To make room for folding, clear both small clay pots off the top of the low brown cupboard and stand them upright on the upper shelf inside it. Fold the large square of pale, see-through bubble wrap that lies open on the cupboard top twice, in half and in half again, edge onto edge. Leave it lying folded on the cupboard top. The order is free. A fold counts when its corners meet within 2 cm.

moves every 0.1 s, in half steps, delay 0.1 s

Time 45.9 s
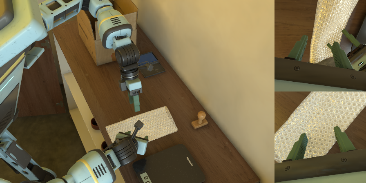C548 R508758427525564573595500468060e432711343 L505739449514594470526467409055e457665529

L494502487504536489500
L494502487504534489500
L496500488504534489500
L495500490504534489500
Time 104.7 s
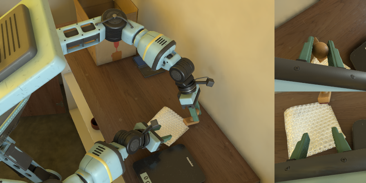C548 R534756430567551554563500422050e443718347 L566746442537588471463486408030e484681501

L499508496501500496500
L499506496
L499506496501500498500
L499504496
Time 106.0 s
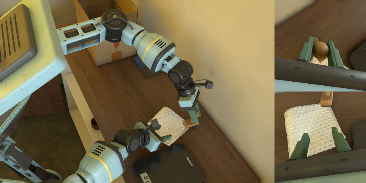C548 R534755430567551553562500422050e443718347 L566747441538588472463486408030e484681500

R500486500 L502494501
R499488502500502500500
R498492499
R499496497500502500500
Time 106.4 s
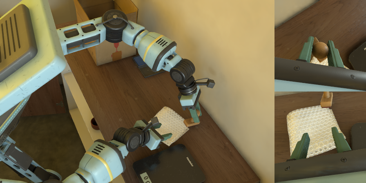C548 R534752430567552553562500421050e443717346 L567746441537588471463486408030e484681500

hold
R500500500500502500500
R498502499500504500500
hold
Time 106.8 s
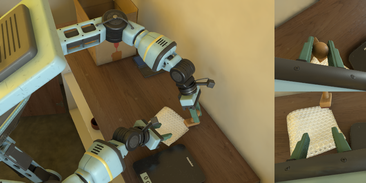C548 R534752430568552552561500420050e443718346 L567746441537588471463486408030e484681500

R499500497500502500500
R501500496500502500500
R501506498500502500500
R500510500e499498502
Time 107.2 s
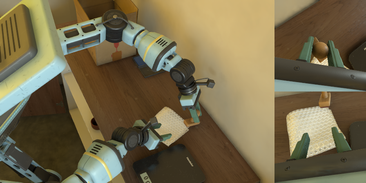C548 R534752429569552551559500419050e443718346 L567746441537588471463486408030e484681500

R499512502
R500514500
R498516499
R501512498
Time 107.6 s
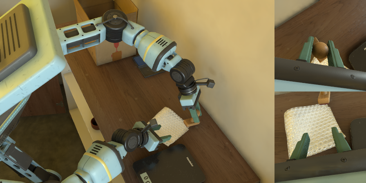C548 R534755430569551550559500419050e442719347 L567746441537588471463486408030e484681500

R501508498
hold
hold
R501500498501500504500
R499496497502498507500
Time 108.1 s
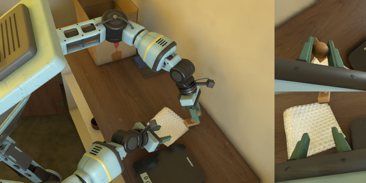C548 R534756430570551551559500419050e442719347 L567746441537588471463486408030e484681500

R501492498503498505500
R500488500503496505500
R497486501504496506500
R498486499504496506500
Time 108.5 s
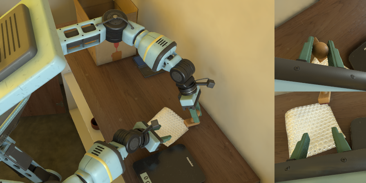C548 R534754429566553553560504420050e443717346 L567746441537588471463486408030e484681500

R500486500504496506500
R500486500504496506500
R498488499504496506500
R498488499504498506500
